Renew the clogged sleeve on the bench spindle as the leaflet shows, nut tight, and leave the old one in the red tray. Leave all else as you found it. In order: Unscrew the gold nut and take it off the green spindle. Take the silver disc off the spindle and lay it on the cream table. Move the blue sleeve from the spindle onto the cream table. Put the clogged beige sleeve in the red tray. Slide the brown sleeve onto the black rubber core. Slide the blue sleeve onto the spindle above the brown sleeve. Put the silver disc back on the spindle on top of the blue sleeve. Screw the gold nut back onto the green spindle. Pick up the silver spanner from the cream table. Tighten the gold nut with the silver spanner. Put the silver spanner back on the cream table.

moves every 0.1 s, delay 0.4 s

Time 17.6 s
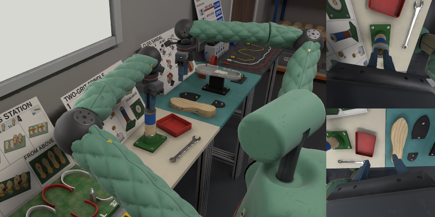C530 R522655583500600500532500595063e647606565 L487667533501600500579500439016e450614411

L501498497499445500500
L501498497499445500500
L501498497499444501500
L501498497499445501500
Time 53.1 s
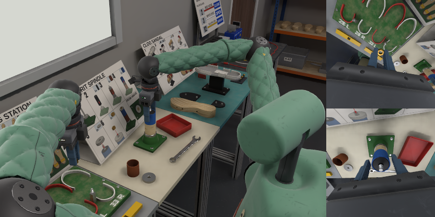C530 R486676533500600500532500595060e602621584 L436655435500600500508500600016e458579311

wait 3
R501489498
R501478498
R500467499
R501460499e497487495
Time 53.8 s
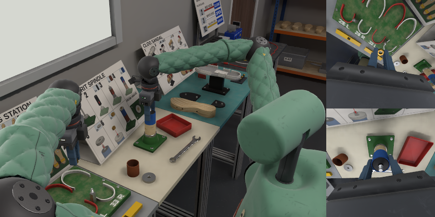C530 R486676533500600500532500595044e602621584 L436655435500600500508500600016e458579311

R501462498
R501471498
R500484499
R500494499
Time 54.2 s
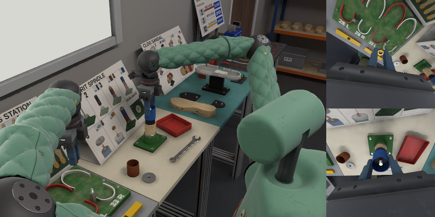C530 R486669533500600500532500595044e602618583 L436655435500600500508500600016e458579311

hold
hold
R503498488
R504498476
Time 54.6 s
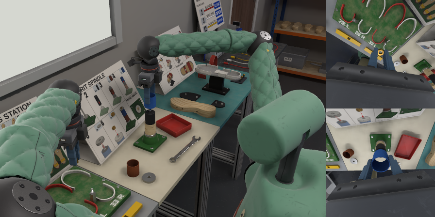C530 R486657533500600500532500595044e602613581 L436655435500600500508500600016e458579312

R505499461
R506500452e484482492
R507507448e481482492
R507516450e480483492
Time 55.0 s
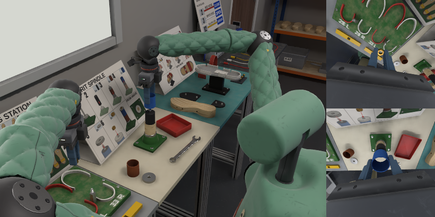C530 R487657531500600500532500595044e602613581 L436655435500600500508500600016e458579311

R506529461e480490495
R505540471e479498500
R503548484e480506504
R502552493e481511506
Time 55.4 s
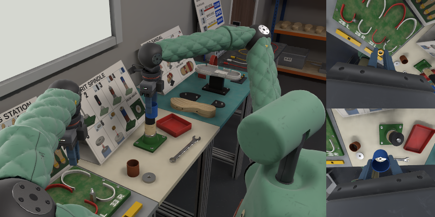C530 R489658513500600501532499595044e597605577 L436655435500600500508500600016e458579311

R501552497e481514507
R501550498e480513507
R501542498e482511505
R501531499e486509504
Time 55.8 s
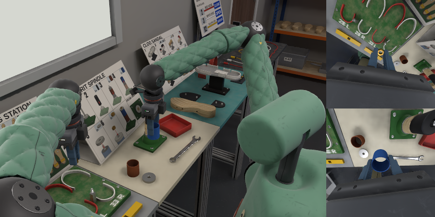C530 R491675500500600500532500595044e590603576 L436655435500600500508500600016e458579312

R501520499e489506502
R501511499e491504501
R500504499
hold
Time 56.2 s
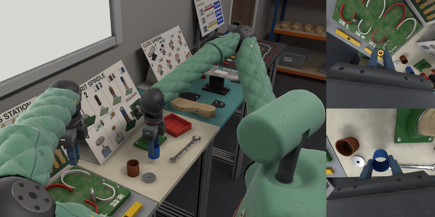C530 R491696500501600500532500595044e584608579 L436655435500600500508500600016e458579312

hold
R501499499
R501499499500500500520
hold
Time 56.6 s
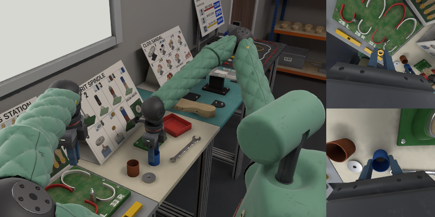C530 R491702500500600500532500595044e581610579 L436655435500600500508500600016e458579312

hold
hold
hold
hold
R501489498
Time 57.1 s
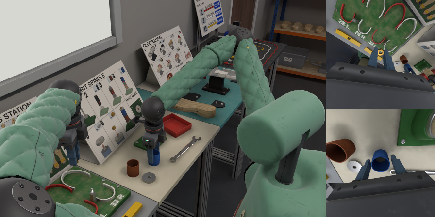C530 R491703500500600500532500595064e582610579 L436655435500600500508500600016e458579312

R501477499
R500463499
R500453499e509490495
R500449498e509489495
R500447500e509489494
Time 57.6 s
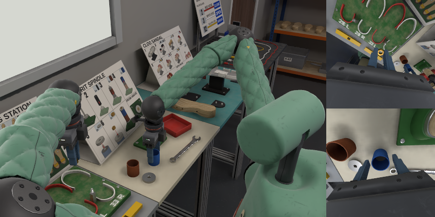C530 R491700500500600500532500595064e582609579 L436655435500600500508500600016e458579312

R499448507e511491495
R499454516e512497498
R497464529e513506503
R495475541e513513507
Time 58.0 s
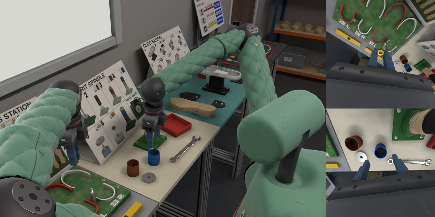C530 R491680500500600500532500595064e588605577 L436655435500600500508500600016e458579312

R495489547e511520510
R494497549e509522511
R495508544e506522510
R496518534501500500503e503519509
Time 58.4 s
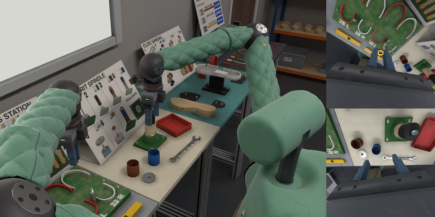C530 R490663509500600499532501595064e595605577 L436655435500600500508500600016e458579312

R498530519e499517508
R500537506e496515507
R501537500501500500495e494512505
R501532499501500500493e493510504
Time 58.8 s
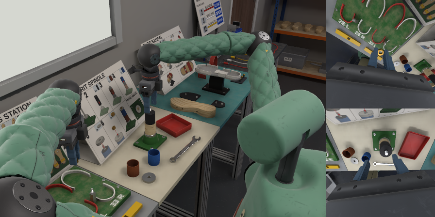C530 R487664529500600499532501595064e601614582 L436655435500600500508500600016e458579312

R500524498
R501515498
R501506498
R501501499
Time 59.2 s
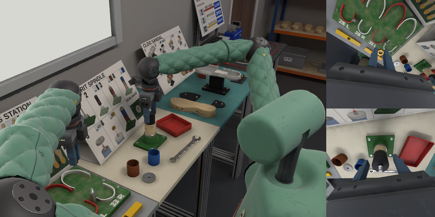C530 R487679533501600500532500595064e602621584 L436655435500600500508500600016e458579311

hold
R501498499500500500476
hold
hold
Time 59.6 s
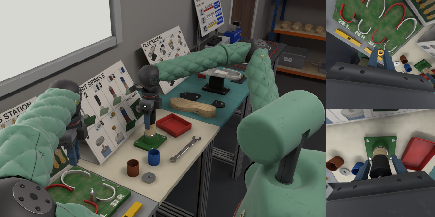C530 R487685533500600500532500595060e601624585 L436655435500600500508500600016e458579311

hold
hold
hold
hold
hold
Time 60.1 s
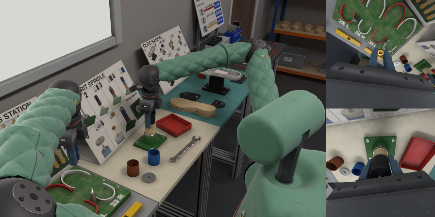C530 R487685533500600500532500595044e601624585 L436655435500600500508500600016e458579311

R500492499
R500483499
R501473498
R501466498
R501461499e498487496
R500460499e497486495
R501461499e497486494
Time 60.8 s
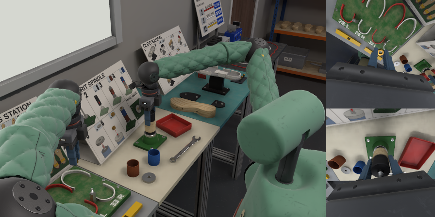C530 R487681533500600500532500595044e601622585 L436655435500600500508500600016e458579311

R500461499e496486494
R500467498
R501477498
R501487498
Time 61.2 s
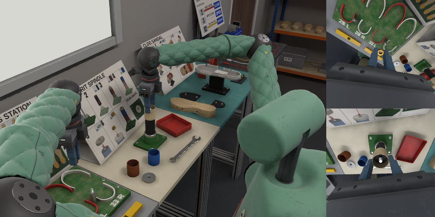C530 R487665533500600500532500595044e602617583 L436655435500600500508500600016e458579311

R501495499
hold
hold
R507498506
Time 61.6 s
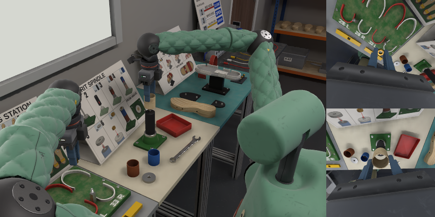C530 R487654533500600500532500595044e602612581 L436655435500600500508500600016e458579311

R515498515
R525498526
R532499534
R535502537e527547512
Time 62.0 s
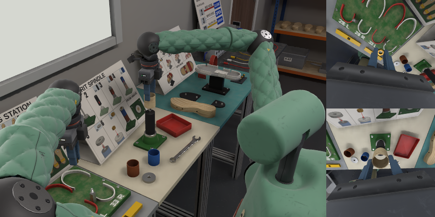C530 R487653533500600500532500595044e602612580 L436655435500600500508500600016e458579312

R535506537e526553512
R531517534
R527527530
R521539521
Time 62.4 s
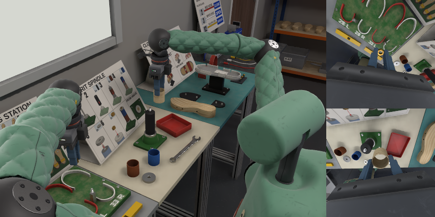C530 R498653546500600500532500595044e613624584 L436655435500600500508500600016e458579312

R513546513
R507550506
R503549501
R501538499
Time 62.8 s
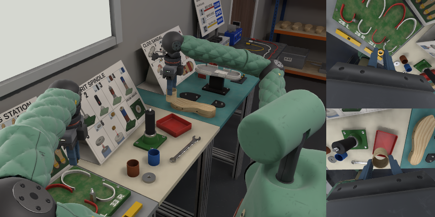C530 R510663560500600499532501595044e623649589 L436655435500600500508500600016e458579311

R501525498
R501513498
hold
hold
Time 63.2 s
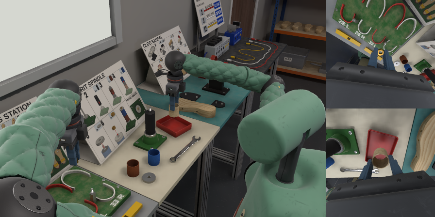C530 R512684563501600500532500595044e628668589 L436655435500600500508500600016e458579311

R500498499
hold
hold
R501505499
R501512499
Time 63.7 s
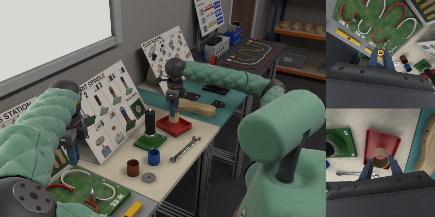C530 R512689563500600500532500595044e629673589 L436655435500600500508500600016e458579311

R501515499
R501514499
R501511499
R501508498
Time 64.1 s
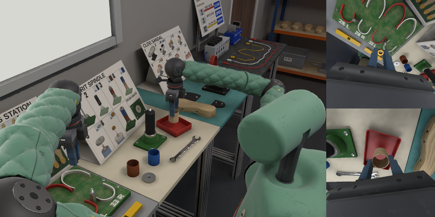C530 R512690563500600500532500595044e629673589 L436655435500600500508500600016e458579311

hold
hold
hold
R500499499500500501520
